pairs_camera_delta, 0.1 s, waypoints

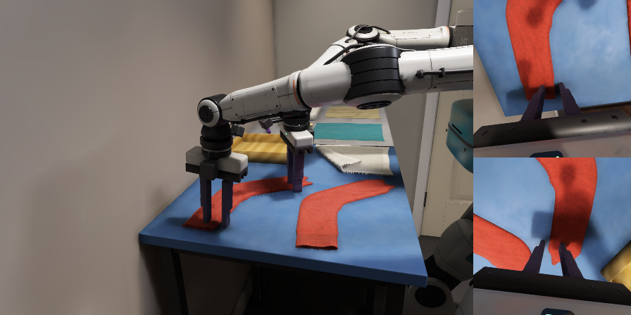R 161 72 935, 6 90 44, -17 -42 89, 36. L -47 144 782, -2 92 38, 92 17 -36, 36. Base. Camera 416, -7 -94 -34

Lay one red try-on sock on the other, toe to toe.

R: position x=+0 y=+4 z=+1 rotation rx=-0.1 ry=+0.0 rz=+0.1 | L: position x=+0 y=+4 z=+2 rotation rx=+0.0 ry=+0.0 rz=+0.1 | base forward=+0 left=+0 turn_left=+0.0
